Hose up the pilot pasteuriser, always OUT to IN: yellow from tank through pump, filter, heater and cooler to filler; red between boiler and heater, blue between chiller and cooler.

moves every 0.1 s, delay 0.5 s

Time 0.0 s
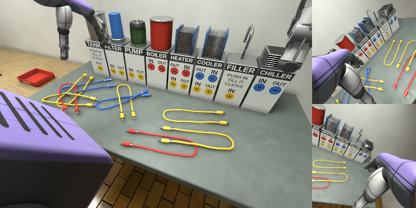C541 R539513288500600500563500577096t515488623i521606624m504606625r487607622e584479225 L457535342500600500437500423096t515512623i521394624m504394625r487393622e395537294 E540541

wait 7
Lm500502500
Li498500500m500519499r500511501
Li496500500m500544485r500542494
Li495500500m502554462r502563467
Lm502540457r503550448
Li498500500m502517470r502522457
Lr501502478
Lm500501494r500500492
Lm500500495r500499496
Rm500498500 Lr500500498
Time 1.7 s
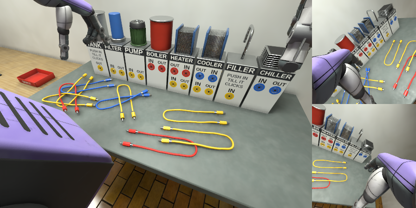C541 R539513288500600500563500577096t515488623i521606624m504606625r487607622e584479225 L457535342500600500437500423073t515512623i516395624m505452590r489458590e395537294 E540541

Ri498500500m500481499r500489501
Ri496500500m500456485r500458494
Ri495500500m502445462r502437467
Rm502460457r503451448
Ri498500500m502484470r502479458
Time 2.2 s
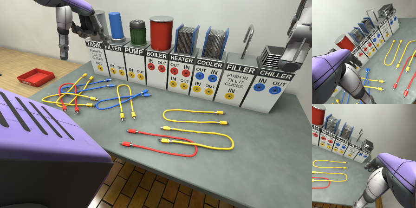C541 R539513288500600500563500577096t515488623i521606624m504606625r487607622e584479225 L457535342500600500437500423072t515512623i515394624m506457574r490460566e395537294 E540541

Rr501497480
Rm500499494r500499493
Ri500499500m500500495r500500495
Rt500506501i500494501 Lt500494502i500505502
Rt500511501i500489501 Lt500489502i500511502
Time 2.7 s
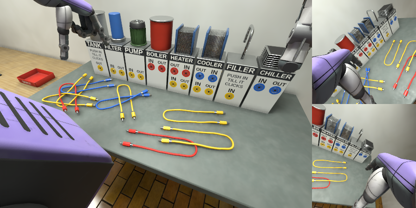C541 R539513288500600500563500577071t515488623i516604624m506544581r490540575e584479225 L457535342500600500437500423072t515512623i515394624m506457574r490460566e395537294 E540541

Rt500512501i500486498 Lt500489501i500511501
Rt500511499i500486492 Lt500490499i500512496
Rt500511493i500486484 Lt500492495i500510491
Rt500513485i500489486 Lt500490490i500512484
Rt500510484i501490491 Lt501488483i501511486
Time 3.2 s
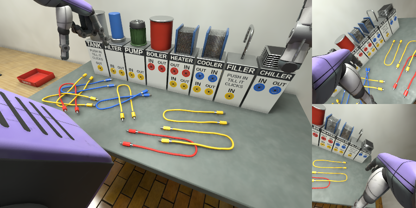C541 R539513288500600500563500577062t515494624i515598625m506544574r490540566e584479225 L457535342500600500437500423063t515507625i515400625m506457574r490460566e395537294 E540541

Rt501508489i502490497 Lt500490487i501510492
Rt501511495i501494499 Lt500489492i501510498
Rt500505500i500499500 Lt501490497i501505499
Rt500507498i501492497m500500499r500500498 Lt500497499i500501499
Rt500499499i500499500m500499500r500501500 Lt500494498i501507497m500500499r500500499
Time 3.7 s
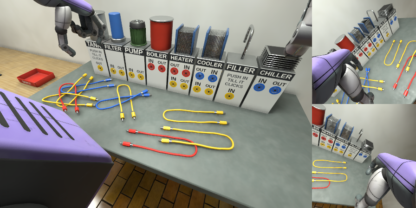C541 R539513288500600500563500577031t516514611i516576608m506544574r490540566e584479225 L457535342500600500437500423034t516488615i516422610m506457574r490460566e395537294 E540541

Rt501501500i500500501m500500501 Lt500502500i500502500m500500501r500500501
Rt500502499i500498500m500500501 Lt501499500m500500501r500500501
Rt501512496i502488495m500500497r500500498 Lt501494499i501505499m500500499r500500499
Rt500501500i500499500m501500500r500499500 Lt501485495i502514494m500500497r500500497
Ri499505502m500500501 Lt500499500i500501500m500499500r500499500
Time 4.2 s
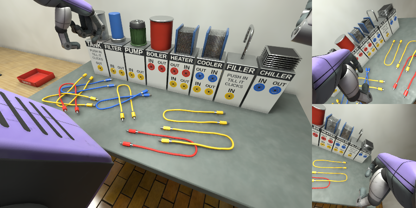C541 R539513288500600500563500577016t516524606i518566606m506544573r490540565e584479225 L457535342500600500437500423018t516477606i517431607m506457574r490460566e395537294 E540541

Lt500505502i499493503m500500502r500500501
hold
Lm500500501
hold
hold
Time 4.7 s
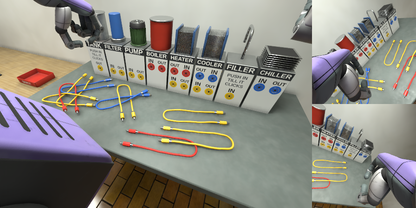C541 R539513288500600500563500577012t517527605i518565607m507543574r490540566e584479225 L457535342500600500437500423003t517467603i519441604m506457572r490460564e395537294 E540541

L499501501
L498504503499499499500
L500500500500500500500
hold
hold
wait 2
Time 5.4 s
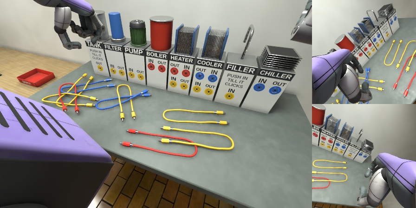C541 R539513288500600500563500577015t517525606i517568608m506543574r490540566e583479225 L457535342500600500437500423015t517474606i517432608m506457575r490460566e395537294 E540541

R501500500
R509503501
R519506502
R531510503
R539512503
R539512503
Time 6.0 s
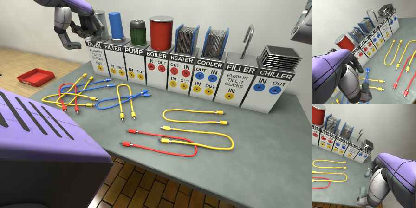C541 R539513288500600500563500577015t517525606i517568608m506543574r490540566e584479225 L457535342500600500437500423015t517474606i517432608m506457575r490460566e395537294 E540541

R534510503
R526508503
R518506502
R510503501
hold
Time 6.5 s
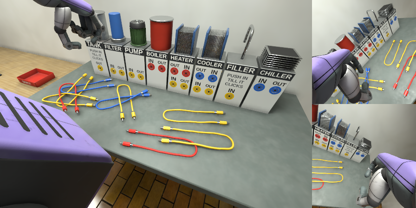C541 R555518290500600500563500577015t517525606i517568608m506543574r490540566e593486220 L457535342500600500437500423015t517474606i517432608m506457575r490460566e395537294 E540541

hold
hold
hold
R500501500500499501500
R501502500500498502500
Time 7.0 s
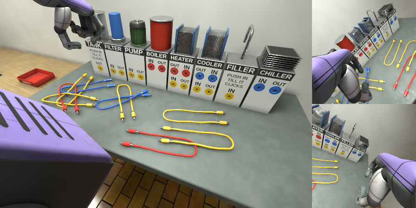C541 R564520291500600500563500577015t517525606i517568608m506543574r490540566e598490217 L457535342500600500437500423015t517474606i517432608m506457575r490460566e395537294 E540541

R502503501499498504500
R503504501499497506500e508513500
R503506502499495507500e511520502
R505507502499494508500e513524501
R508508501500494509500e513525498
R511510500500494511500e515531496
R514511500500494512500e515535497
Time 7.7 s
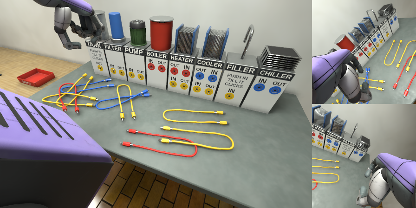C541 R564521291496600499561503579015t517525606i517568608m506543574r490540566e600493217 L457535342500600500437500423015t517474606i517432608m506457575r490460566e395537294 E540541

R517512499501494513500e513538496
R521515498502494513500e513541491
R525517496502495512500e511541487
R529521493502496512500e509543486
R532521491503497512500e507542481
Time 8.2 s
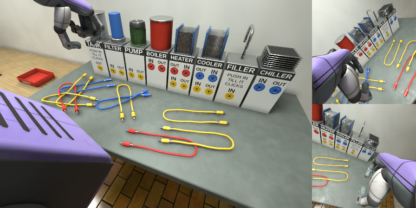C541 R567525291479598497551514585015t517525606i517568608m506543574r490540566e607508216 L457535342500600500437500423015t517474606i517432608m506457575r490460566e395537295 E540541

R536526487503499512500e505543477
R538527484504500510500e502540474
R539530480504501508500e499538471
R540533476503502507500e496536468
R540534472502503506500e494531467
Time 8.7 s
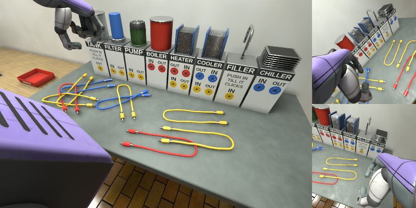C541 R580534289457590497538521590015t517525606i517568608m506543574r490540566e613531209 L457535342500600500437500423015t517474606i517432608m506457575r490460566e395537294 E540541

R539534469502503504500e493526465
R537534466501504502500e492522465
R535532463501504501500e490518466
R532530461500504500500e489514466
R530527461499503498500e490508468
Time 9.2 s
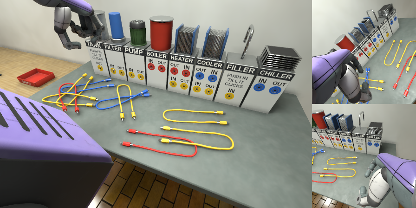C541 R600550279442582504536521591015t517525606i517568608m506543574r490540566e612551193 L457535342500600500437500423015t517474606i517432608m506457575r490460566e395537294 E540541

R526524463498503497500e491504472
R524521463498503496500e491501473
R520517466498502496500e491499476
R517514469497501496500e493498480
R515511472497501496500
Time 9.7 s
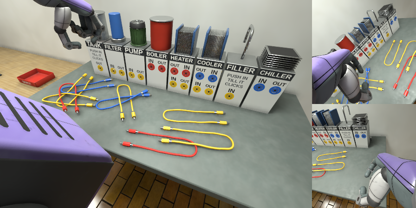C541 R619567260440580510542520589015t517525606i517568608m506543574r490540566e607560174 L457535342500600500437500423015t517474606i517432608m506457575r490460566e395537294 E540541

R513510474497500496500
R510506478498500497500
R508505483498500497500
R506503487
R504502492499500499500
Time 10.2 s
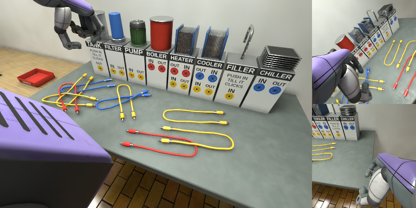C541 R631576241446584509547520586015t517525606i517568608m506543574r490540566e603559161 L457535342500600500437500423015t517474606i517432608m506457575r490460566e395537294 E540541

R502502496499500499500
hold
hold
hold
hold
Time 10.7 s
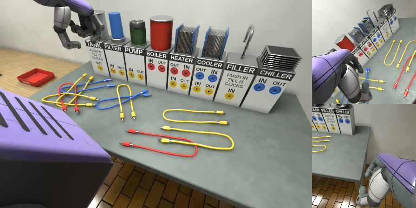C541 R636579231451587507548520585015t517525606i517568608m506543574r490540566e601558156 L457535342500600500437500423015t517474606i517432608m506457575r490460566e395537294 E540541

L499502501
L498504503498499499500
L496507505497499498500e501505499
L496509507496498497500e501509500
L495512509496498496500e502511500
L495515510495498496500e502513500
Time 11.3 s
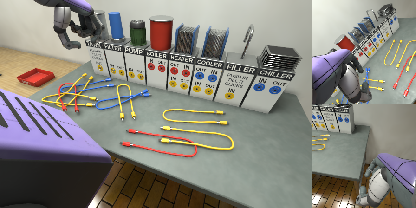C541 R636580231451587507548520585015t517525606i517568608m506543574r490540566e601558156 L457535342500600500437500423015t517474606i517432608m506457575r490460566e395537294 E540541

L496518511494498496500e503514501
L498522512493499496500e505516503
R500500500 L500524512493499495500e506519503
L503526512492499495500e508519505
L506528512492500495500e510519507
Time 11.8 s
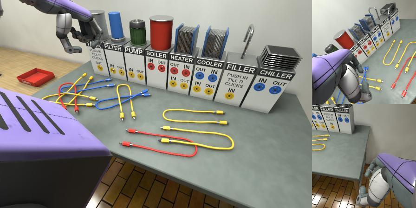C541 R636580231452587507548520585015t517525606i517568608m506543574r490540566e601558156 L455541346506600492439498421015t517474606i517432608m506457575r490460566e395542294 E540541

L510529512492502495500e512518509
L514530511492503495500e514519510
L518528510493503496500e515517511
L521528509493503496500e517516512
L523526508493504497500e518515512
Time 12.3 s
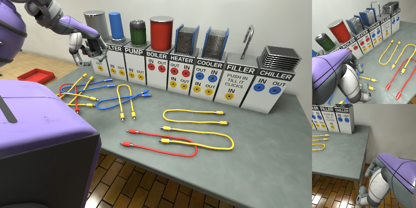C541 R636580231451587507548520585015t517525606i517568608m506543574r490540566e601558156 L456554352515597478440491421015t517474606i517432608m506457575r490460566e399551297 E540541

L525524506494505498500e518512513
L525521505495505499500e518510512
L524517504496505499500e517508512
L522514503497505499500e515506510
L519513502498504500500e513505509
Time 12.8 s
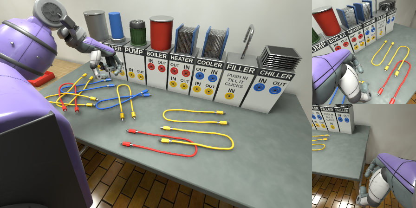C541 R636580231452587507548520585015t517525606i517568608m506543574r490540566e601558156 L466569357520591463434485427015t517474606i517432608m506457575r490460566e408560303 E540541

L515508502499503500500e511503507
L512507501499503500500
L508504500
L504502500
L501501500500500500500
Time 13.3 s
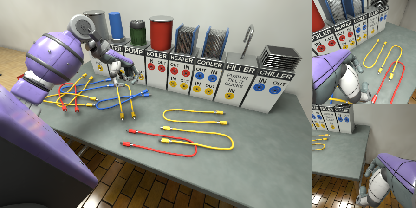C541 R636580231452587507548520585015t517525606i517568608m506543574r490540566e601558156 L478578358517588455427481434015t517474606i517432608m506457575r490460566e416564309 E540541

L500500500
hold
hold
E493502
E471508
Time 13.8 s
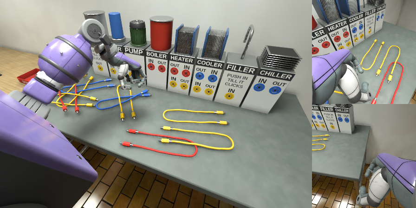C541 R636580231451587507548520585015t517525606i517568608m506543574r490540566e601558156 L482580359516587454425480437015t517474606i517432608m506457575r490460566e419564311 E540541

E439517
E406525
E385531
E384531
E402527
E435518
hold
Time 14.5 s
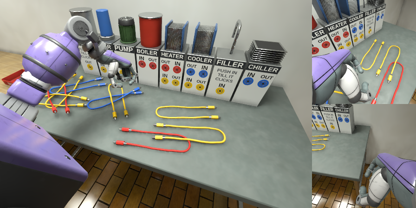C544 R634579251451587500535520591015t517525606i517568608m506543574r490540566e610557172 L462579355522587457435480426015t517474606i517432608m506457575r490460566e407563298 E531544

hold
hold
hold
hold
hold
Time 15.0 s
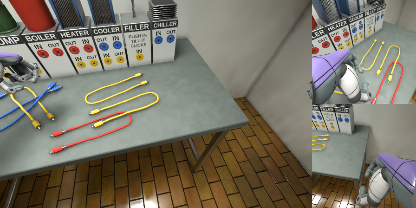C552 R604576316458587475485520597015t517525606i517568608m506543574r490540566e623554235 L404576320541587473480480404015t517474606i517432608m506457575r490460566e384560243 E501552

hold
B500501500
B500503501
B499506503
B498510504
B498513504
B498515505
B498517507
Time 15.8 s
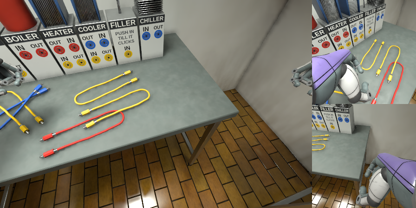C552 R602576318458587474482520596015t517525606i517568608m506543574r490540566e622553238 L401575318542587474483480404015t517474606i517432608m506457575r490460566e383560240 E500552

R500500500 B497520508
B497523508
B496525509
B496527510
B495529511
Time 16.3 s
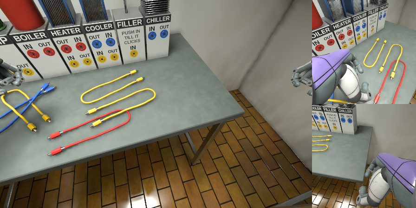C552 R602576318458587474482520596015t517525606i517568608m506543574r490540566e621553238 L401576318542587474483480404015t517474606i517432608m506457575r490460566e383560240 E500552

B495531512
B495534513
B495535513
B495536513
B495537514
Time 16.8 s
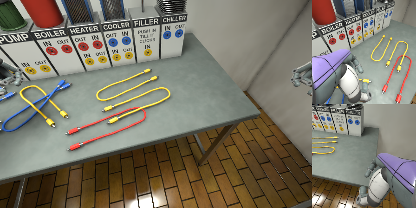C552 R602576318458587474482520596015t517525606i517568608m506543574r490540566e621553238 L401575318542587474483480404015t517474606i517432608m506457575r490460566e382560240 E500552

B494537514
B494539514
B494540515
B494540515
B494540515
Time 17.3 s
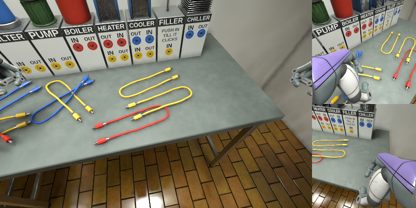C552 R602576318458587474482520596015t517525606i517568608m506543574r490540566e620553238 L401576318542587474483480404015t517474606i517432608m506457575r490460566e382560239 E500552

B494539514
B494540515
B494540515
B494539515
B494538514
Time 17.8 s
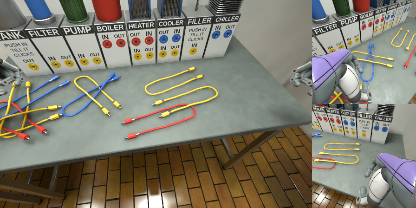C552 R602576318458587474482520596015t517525606i517568608m506543574r490540566e621553238 L401576318542587474483480404015t517474606i517432608m506457575r490460566e382560239 E500552

B494536513
B495534513
B495534513
B495533512
B495531511
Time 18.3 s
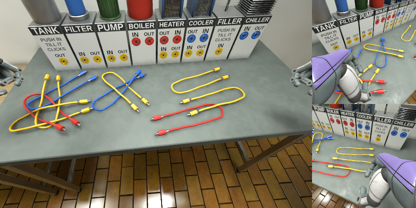C552 R602575318458587474482520596015t517525606i517568608m506543574r490540566e621553238 L402576318542587474483480404015t517474606i517432608m506457575r490460566e382560239 E500552

B496528511
B496526510
B497524509
B497522508
B497519507
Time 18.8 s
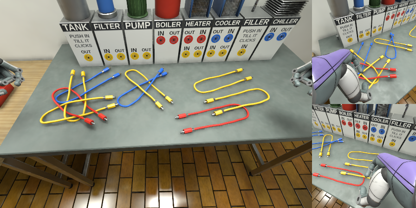C552 R602575318459587474482520596015t517525606i517568608m506543574r490540566e621553238 L402576318542587474483480404015t517474606i517432608m506457575r490460566e383560240 E500552

B497516506
B498514505
B499511504
B499508503
B499505502
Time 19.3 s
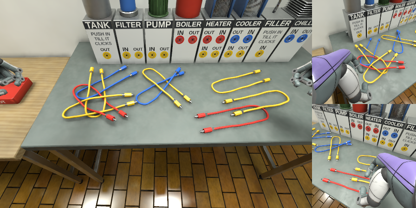C552 R602575318459587474483520596015t517525606i517568608m506543574r490540566e622553238 L402576318542587474483480404015t517474606i517432608m506457575r490460566e383560240 E500552

hold
hold
hold
hold
hold
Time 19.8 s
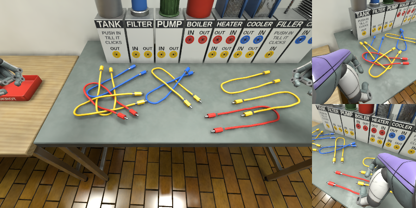C552 R602576318459587474483520596015t517525606i517568608m506543574r490540566e623553238 L402576318542587474483480404015t517474606i517432608m506457575r490460566e384560240 E500552

R489504503
R476509506501502500500
R461515510502504499500
R451518512502505499500
R446518513503506499500
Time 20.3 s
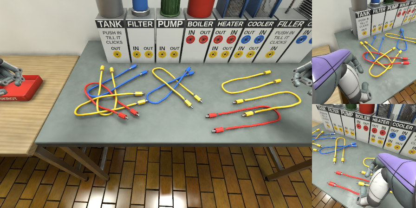C552 R602576318458587474482520596015t517525606i517568608m506543574r490540566e623553238 L401576318542587474483480404015t517474606i517432608m506457575r490460566e384560240 E500552

R444518514503507499500
R444518514504508499500
R446517513504509499500
R445518513504509499500
R445518513504509499500e469531522
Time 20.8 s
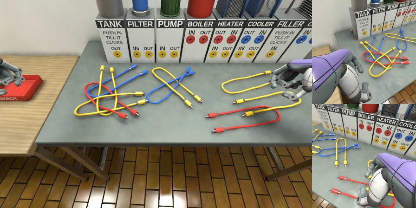C552 R584582323458588478488518598015t517525606i517568608m506543574r490540566e619560241 L401576318542587474483480404015t517474606i517432608m506457575r490460566e384560240 E500552

R446518513504509499500
R446518513504509498500
R446519513504509498500
R447520513504510498500
R446523513504510497500
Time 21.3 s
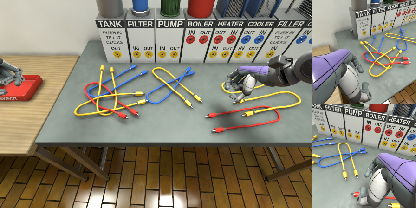C552 R554592330458590491504512599015t517525606i517568608m506543574r490540566e607574251 L401576318542587474483480404015t517474606i517432608m506457575r490460566e384560240 E500552

R448523513504510497500
R454524512503508498500
R462524510503507498500
R473522508
R483519505
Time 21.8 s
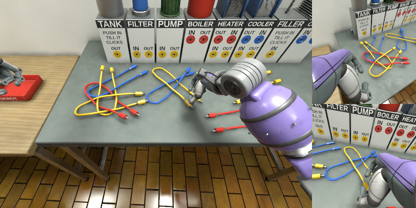C552 R525602338460592504521505598015t517525606i517568608m506543574r490540566e584588262 L401575318542587474483480404015t517474606i517432608m506457575r490460566e384560240 E500552

R493511503
R498504501
hold
hold
hold
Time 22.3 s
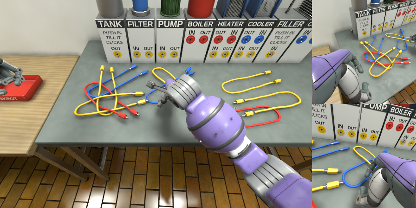C552 R504615343465593512532500595015t517525606i517568608m506543574r490540566e566593264 L401576318542587474483480404015t517474606i517432608m506457575r490460566e384560240 E500552

hold
R501500500
hold
R501500500
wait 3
R487510505500497500500e494498505
R476520509500495500500e487498508
